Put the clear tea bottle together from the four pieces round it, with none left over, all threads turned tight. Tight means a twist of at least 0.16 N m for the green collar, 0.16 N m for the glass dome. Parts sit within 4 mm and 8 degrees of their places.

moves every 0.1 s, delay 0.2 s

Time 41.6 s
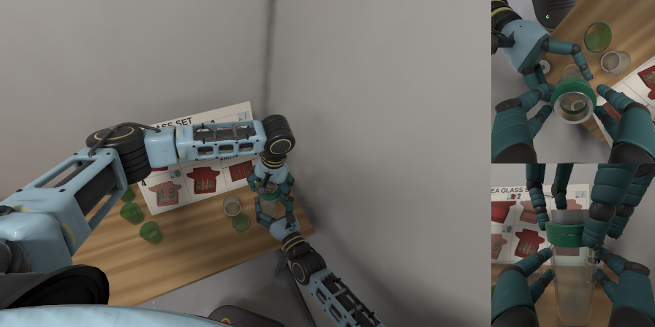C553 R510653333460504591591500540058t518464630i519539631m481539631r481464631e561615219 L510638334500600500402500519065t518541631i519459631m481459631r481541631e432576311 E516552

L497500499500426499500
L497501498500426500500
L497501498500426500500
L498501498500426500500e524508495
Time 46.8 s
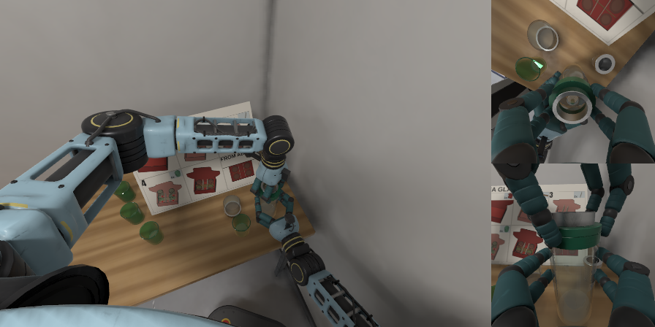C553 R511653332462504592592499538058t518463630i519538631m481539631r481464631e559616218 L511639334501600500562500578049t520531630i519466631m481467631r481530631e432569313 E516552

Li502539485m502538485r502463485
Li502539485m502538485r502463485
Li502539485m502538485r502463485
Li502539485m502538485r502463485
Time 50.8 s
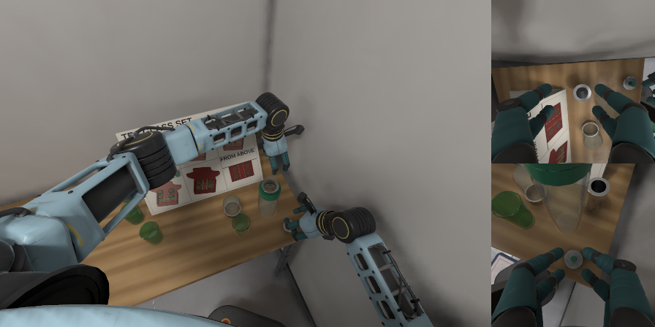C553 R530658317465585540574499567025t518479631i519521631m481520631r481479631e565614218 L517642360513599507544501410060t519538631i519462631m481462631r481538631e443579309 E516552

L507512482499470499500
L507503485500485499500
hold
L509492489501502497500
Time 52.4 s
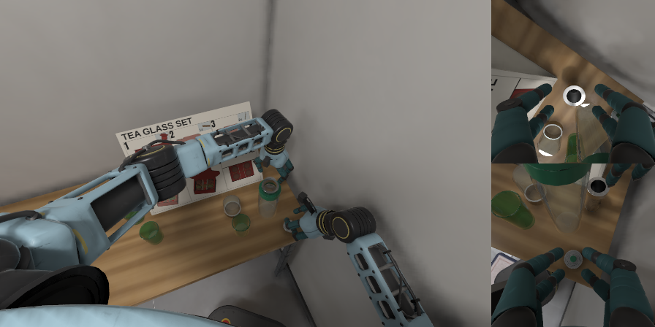C553 R531658317465585540574499567025t518479631i519521631m481520631r481479631e565614218 L516650358506600508581500441060t519538631i519462631m481462631r481538631e446582306 E516552

L517512488
L515511490501505496500
L501515493500501498500t500494500i500505500m500505500r500495500
L511502488501504496500t500490500
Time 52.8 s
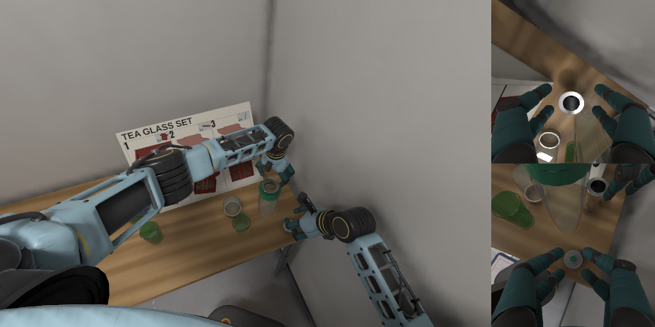C553 R531658317465585540574499567025t518479631i519521631m481520631r481479631e565614218 L518658358506600508580500440060t519538631i519462631m481462631r481538631e452583304 E516552

Lt500495500i500505500m500505500r500495500
L517485484503506495500t500495500i500505500m500505500r500495500
L513485486i500505500m500505500r500495500
Li500505500m500505500r500495500
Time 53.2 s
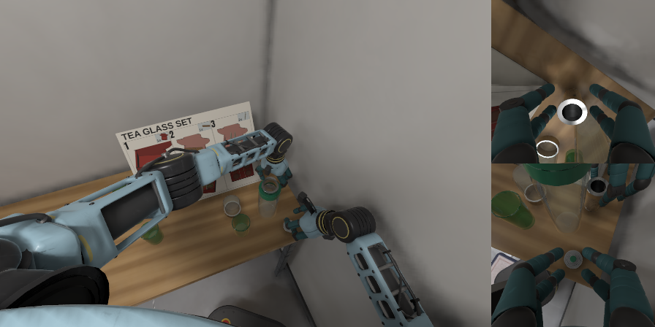C553 R531658317465585540574499567025t518479631i519521631m481520631r481479631e565614218 L517662358505600507581500441047t519531631i519467631m481467631r481533631e455584302 E516552

L515483487t500495499i500508499m500509499r500492499
L516475487502506494500t500489497i500516496m500517496r500483496
L516464487t500501500i500500501m500502500r500498500
L513451486502506493500t500504501i500496501
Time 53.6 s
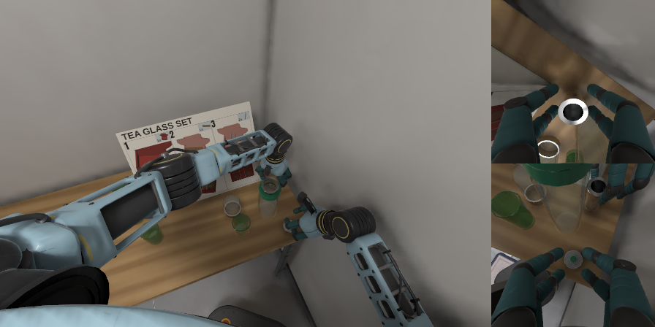C553 R531658317465585540574499567025t518479631i519521631m481520631r481479631e565614218 L517661359505600508581500441031t519524630i519476630m481471631r481529631e454584303 E516552

L512441485502506491500
L511435483503506488500r500497500
L511433481504506487500m500503499
L509433479506505487500r500496500
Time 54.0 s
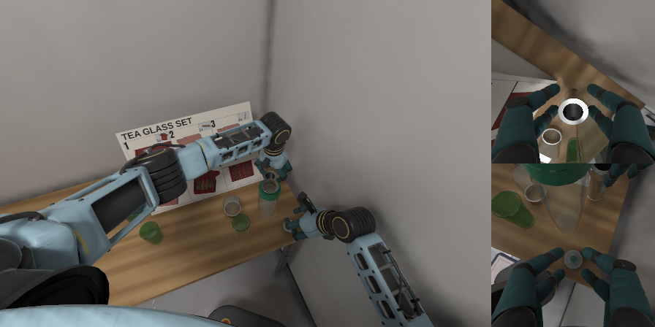C553 R531658317465585540574499567025t518479631i519521631m481520631r481479631e565614218 L516647358510599509580497440038t519528631i519473631m481470631r481530631e443583306 E516552

L508434477507504487500e491489507
L506436474508503488500m500504499r500495499
R498501498 L502440470508503491500
L492452463506503497500r500495499
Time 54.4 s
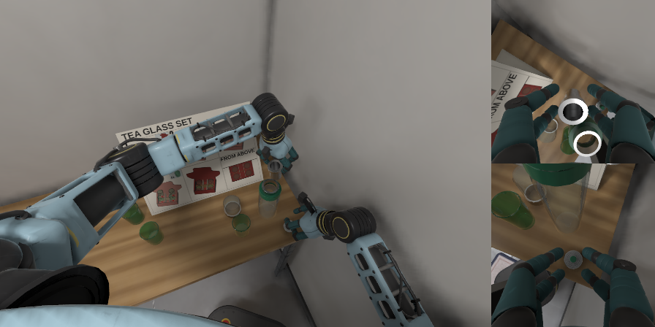C553 R531658317465585539574499567025t518479631i519521631m481520631r481479631e566614218 L519626352524596517578492437039t519528631i519473631m481470631r481530632e432582307 E516552

L483467459504502503500m500505499e501488506
L478485463501502508500r500495499e505489506
L479499470500502509500e511492505
L485509481498501507500m500506500r500494499e516498503
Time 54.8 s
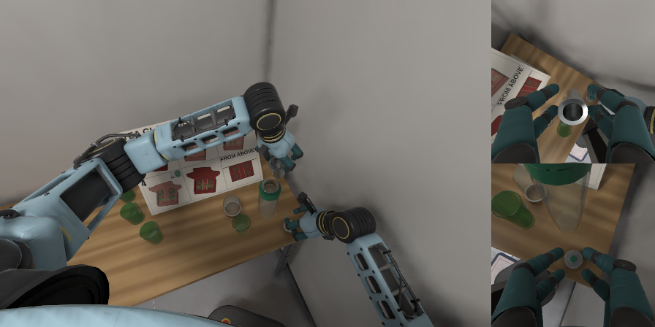C553 R531659317465585540574499567025t518479631i519521631m481520631r481479631e565614219 L515613340524594523576496435039t519528631i519473631m481470631r481529631e424580308 E516552

L491514489
L495512495499500502500
Lm500507499
hold
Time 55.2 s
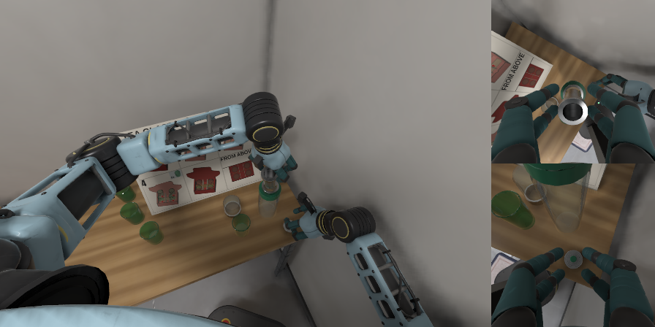C553 R531659317465585540574499567025t518479631i519521631m481520631r481479631e565614219 L512616335519596521575500434039t519528631i519473631m481470632r481529631e423580308 E516552

Lr500493499
Lm500508499
Lm500508498
hold
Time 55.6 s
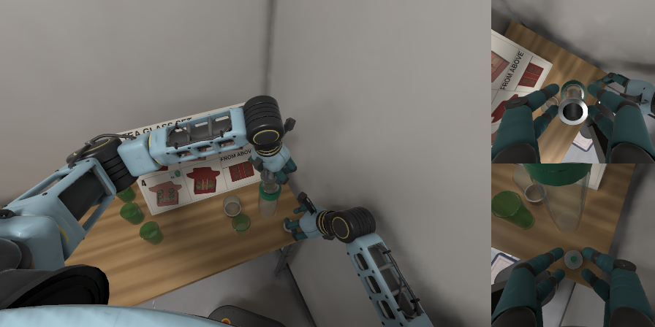C553 R531658317465585540574499567025t518479631i519521631m481520631r481479631e566614218 L512616335518596522575501434039t519528631i519473631m481471632r481529631e423580308 E516552

Lm500508498
L497502499m500508498r500492498
hold
Lm500508498r500491498
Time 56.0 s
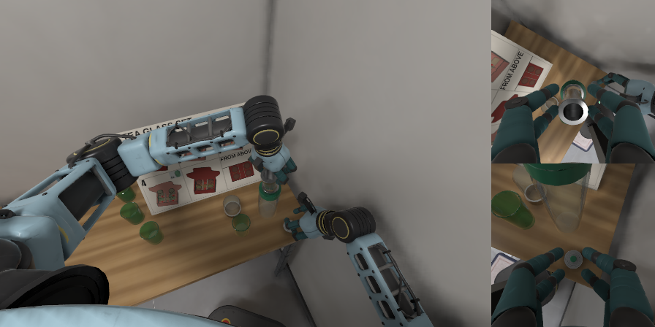C553 R531659317465585540574499567025t518479631i519521631m481520631r481479631e565614218 L512616335518596522575501434039t519528631i519473631m481471631r481529631e423580308 E516552

hold
L497500499m500509498
hold
Lr500490498
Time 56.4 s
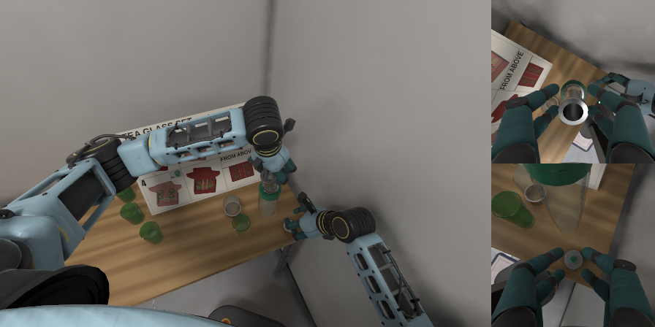C553 R531659317465585540574499567025t518479631i519521631m481520631r481479631e565614218 L511617335518596521575501434039t519528631i519473631m481471631r481529631e423580308 E516552

hold
L499501500
L500503501m500510498
L501504502
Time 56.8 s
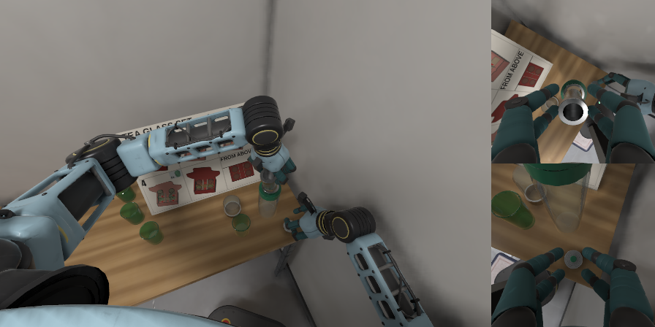C553 R531659317465585540574499567025t518479631i519521631m481520631r481479631e565614218 L511617335518596521575501434039t519528631i519473631m481471631r481529631e423580308 E516552

L500505501r500489498
L499505500
L497505498499500500500
L497505498498500501500
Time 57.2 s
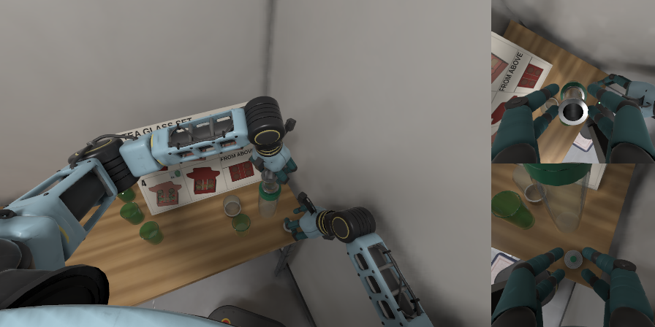C553 R531659317465585540574499567025t518479631i519521631m481520631r481479631e565614218 L512618336518596521575501434039t519528631i519473631m481471631r481529631e423580308 E516552

L498504499496500503500m500511498r500489498
L500504502494500505500
L502504503493500506500r500488498
L502504504493500506500
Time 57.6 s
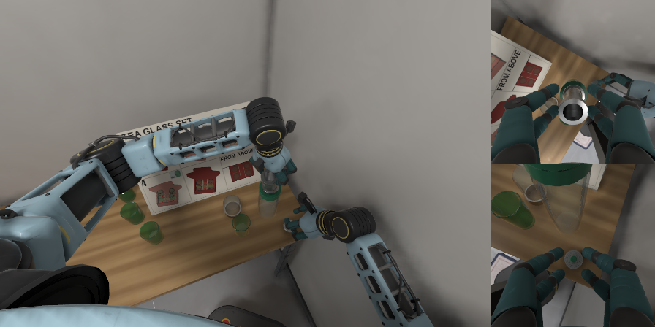C553 R531658317465585540574499567025t518479631i519521631m481520631r481479631e566614219 L512619336515597517575500434039t519528631i519473631m481471631r481529631e425580308 E516552

L502505503493500506500
L501505502494500504500
L499506501m500512498
L498506500499500501500r500488497
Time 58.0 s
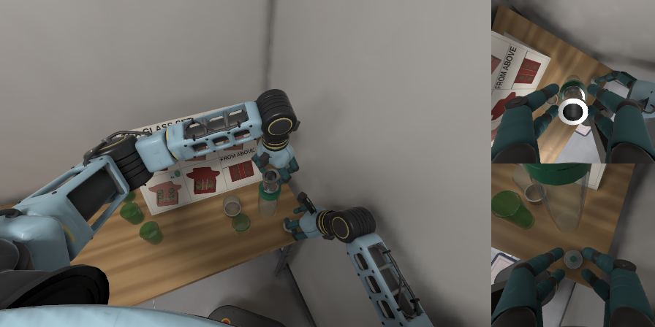C553 R531659317465585540574499567025t518479631i519521631m481520631r481479631e565614218 L513621338508599509575500434039t519528631i519473631m481471631r481529631e431579309 E516552

L498507499
L498507498r500487497
L498507498
L498507499m500513498
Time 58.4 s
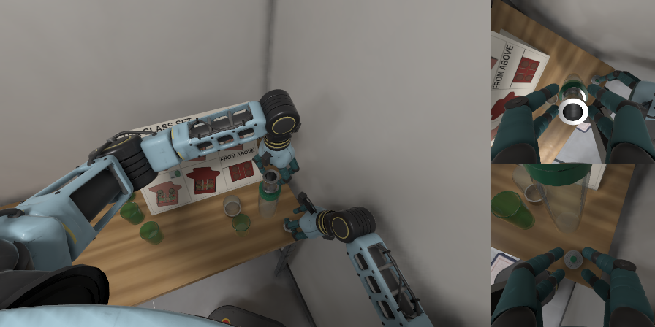C553 R531658317465585540574499567025t518479631i519521631m481520631r481479631e565614218 L514623338507599508575500434039t519528631i519473631m481471631r481529631e432580309 E516552

L497507499
L497507499
L498507498m500513497
L498507498r500487497
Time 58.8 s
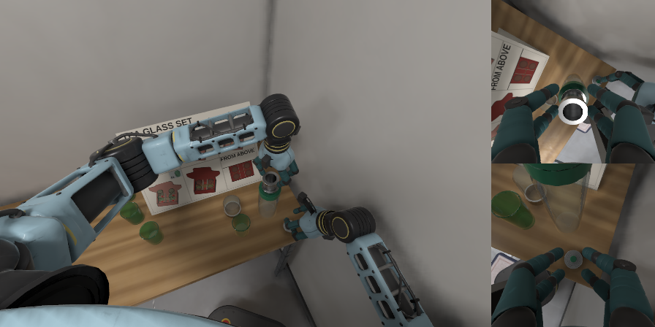C553 R531659317465585540574499567025t518479631i519521631m481520631r481479631e565614218 L513625338507599508575500434039t519528631i519473631m481471632r481529631e432581308 E516552

L498508498
L498508499m500514496
L497507499t500501500i500498500m500513496r500488497
L497507499t500502500m500512496
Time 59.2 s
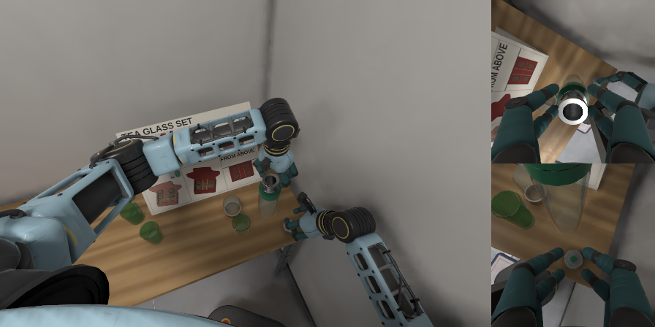C553 R531659317465585540574499567025t518479631i519521631m481520631r481479631e565614218 L514628338507599508575500434039t519528631i519473631m481471632r481529631e432581308 E516552

L497507499
L498507499m500511497r500488497
L498507499
L498507498r500488497
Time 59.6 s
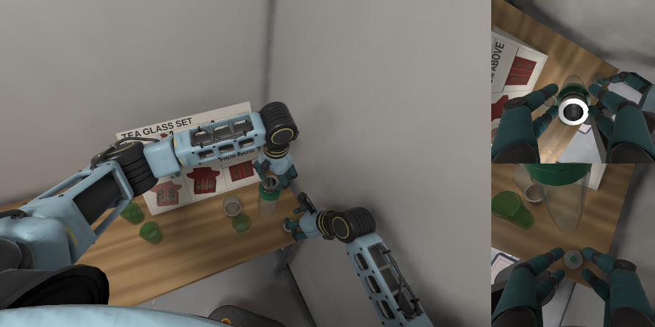C553 R531658317465585540574499567025t518479631i519521631m481520631r481479631e565614218 L513630338507599508575500434042t519529631i519471631m481472631r481529631e432582308 E516552

L497507498
L497506498m500510498
Lr500489497
hold
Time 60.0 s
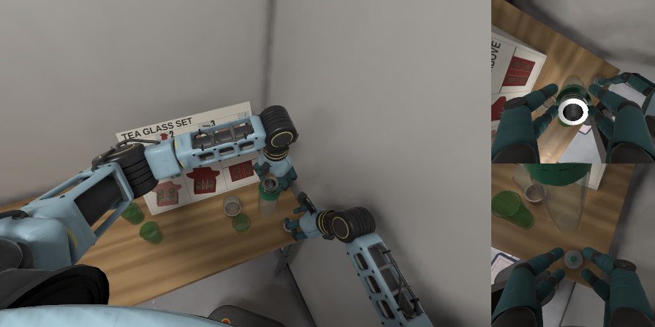C553 R531659317465585540574499567025t518479631i519521631m481520631r481479631e565614219 L513632338507599508575500434042t519529631i519471631m481471631r481529631e432583307 E516552

L498502499
Lr500489498
hold
Lt500507500i500493500m500502499r500497499
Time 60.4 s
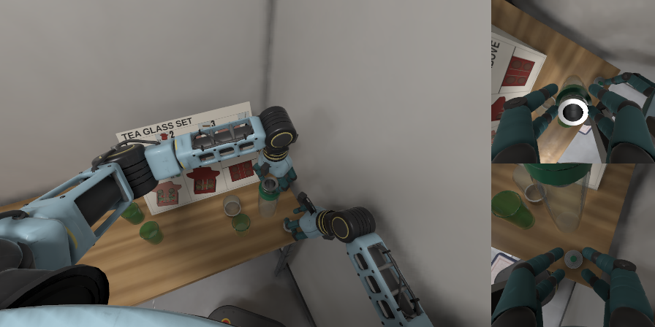C553 R531659317465585540574499567025t518479631i519521631m481520631r481479631e565614219 L513632338507599508575500434042t519529631i519471631m481471631r481529630e432583307 E516552

L498502499500499500500m500501499r500498499
R498503499 L497502499500498500500i500494500m500500499r500499500
R496509502 Lm500499500r500501500
R494515504 Lm500498501r500502501
